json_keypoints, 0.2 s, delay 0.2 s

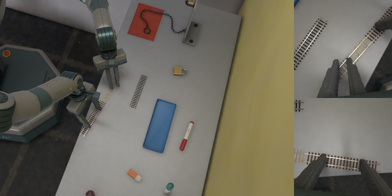R 571 -332 16, 29 -11 -95, -35 -94 0, 78. L 637 -174 19, 19 -32 -93, -87 -48 -1, 17. Camera 725 -852 1456, 4 40 -91, 99 12 9
{"right": {"points": [535.7, -318.7, 130.4, 588.2, -286.1, 16.3, 553.5, -378.1, 16.5]}, "left": {"points": [614.1, -135.3, 130.6, 620.4, -183.0, 19.1, 653.0, -164.8, 19.5]}}

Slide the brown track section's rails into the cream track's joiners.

{"right": {"points": [535.5, -325.1, 126.7, 587.8, -291.0, 12.5, 552.2, -385.3, 12.5]}, "left": {"points": [615.7, -135.6, 119.9, 619.9, -183.1, 8.2, 652.5, -165.0, 8.0]}}
